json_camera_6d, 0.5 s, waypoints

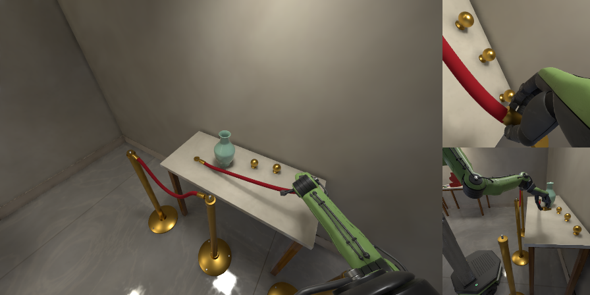R 379 198 785, 41 68 61, 18 -71 68, 22, tips 15 27 124, 24 64 126, 6 64 125, -10 43 56. Base. Camera 1627, 0 -74 -67
{"arm": {"position": [0.379, 0.198, 0.785], "rotation": [-0.894, 0.172, 0.413, 0.177, -0.711, 0.681], "gripper": 0.022, "thumb": [0.015, 0.027, 0.124], "index": [0.024, 0.064, 0.126], "middle": [0.006, 0.064, 0.125], "ring": [-0.010, 0.043, 0.056]}, "base": [0.000, 0.000, 0.000]}

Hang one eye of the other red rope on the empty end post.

{"arm": {"position": [0.379, 0.197, 0.783], "rotation": [-0.895, 0.172, 0.412, 0.176, -0.712, 0.680], "gripper": 0.007, "thumb": [0.016, 0.047, 0.118], "index": [0.022, 0.053, 0.122], "middle": [0.005, 0.054, 0.122], "ring": [-0.010, 0.042, 0.056]}, "base": [-0.134, 0.008, -0.122]}
